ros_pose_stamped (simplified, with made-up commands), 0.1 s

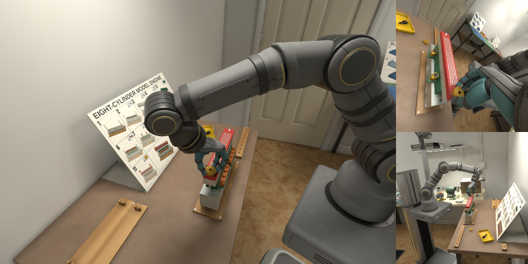R 374 232 169, 0 0 -100, -41 -91 0, 21, tips 11 22 104, 20 55 105, 5 56 105. Base. Camera 151 532 521, 55 -63 -54, -76 -65 -1
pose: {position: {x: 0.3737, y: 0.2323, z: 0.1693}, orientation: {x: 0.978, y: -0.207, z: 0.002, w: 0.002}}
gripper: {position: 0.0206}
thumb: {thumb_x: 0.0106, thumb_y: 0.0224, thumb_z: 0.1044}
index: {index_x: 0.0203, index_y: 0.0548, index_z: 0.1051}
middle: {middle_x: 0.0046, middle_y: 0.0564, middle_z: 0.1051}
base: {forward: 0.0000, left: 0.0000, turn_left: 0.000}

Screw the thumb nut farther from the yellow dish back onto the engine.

pose: {position: {x: 0.3731, y: 0.2316, z: 0.1698}, orientation: {x: 0.978, y: -0.207, z: -0.001, w: 0.000}}
gripper: {position: 0.0064}
thumb: {thumb_x: 0.0116, thumb_y: 0.0289, thumb_z: 0.1029}
index: {index_x: 0.0198, index_y: 0.0523, index_z: 0.1046}
middle: {middle_x: 0.0046, middle_y: 0.0534, middle_z: 0.1041}
base: {forward: -0.0002, left: -0.0001, turn_left: 0.000}
